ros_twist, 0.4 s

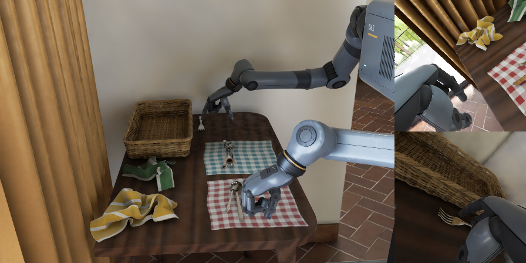R 548 -431 56, 1 0 -100, 94 -33 1, 70, tips 16 -13 122, 29 105 124, 6 43 75, -13 41 66. L 503 300 103, 0 -1 -100, -100 1 0, 10, tips 17 -28 124, 25 -65 124, 6 -44 75, -13 -40 66. Base. Camera 646 1064 648, -1 -92 -40, -100 3 -4

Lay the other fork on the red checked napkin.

right_twist: {linear: {x: 0.012, y: -0.088, z: -0.032}, angular: {x: 0.01, y: 0.02, z: 0.11}}
right_gripper: {position: 0.070}
right_thumb: {thumb_x: 0.000, thumb_y: 0.000, thumb_z: 0.000}
right_index: {index_x: 0.000, index_y: 0.000, index_z: 0.000}
right_middle: {middle_x: 0.000, middle_y: 0.000, middle_z: 0.000}
right_ring: {ring_x: 0.000, ring_y: 0.000, ring_z: 0.000}
left_twist: {linear: {x: 0.000, y: 0.000, z: 0.000}, angular: {x: 0.00, y: 0.00, z: 0.00}}
left_gripper: {position: 0.010}
left_thumb: {thumb_x: 0.000, thumb_y: 0.000, thumb_z: 0.000}
left_index: {index_x: 0.000, index_y: 0.000, index_z: 0.000}
left_middle: {middle_x: 0.000, middle_y: 0.000, middle_z: 0.000}
left_ring: {ring_x: 0.000, ring_y: 0.000, ring_z: 0.000}
cmd_vel: {linear: {x: 0.000, y: 0.000}, angular: {z: 0.000}}
